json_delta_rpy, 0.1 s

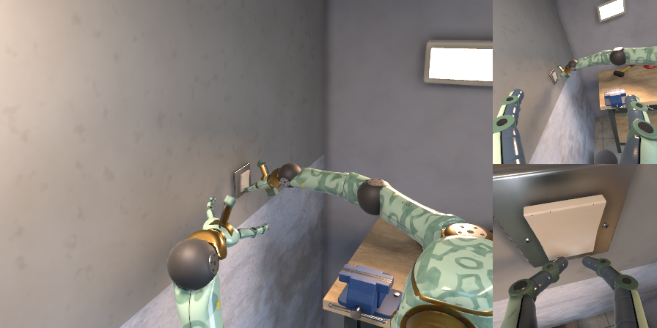R 621 -400 1223, 88 -18 -45, -19 -98 1, 12, tips 0 -11 96, 0 11 97. L 320 126 1450, 20 -98 -8, -91 -16 -38, 83, tips 0 50 96, 0 -49 97. Camera -70 715 1815, 49 -79 -37, -86 -51 -6

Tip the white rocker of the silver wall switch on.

{"right": {"position": {"x": -3.1, "y": -1.4, "z": 0.2}, "rotation": {"roll": 0.1, "pitch": 0.1, "yaw": -0.3}, "grip": 0.15}, "left": {"position": {"x": -1.1, "y": -0.3, "z": -0.7}}}
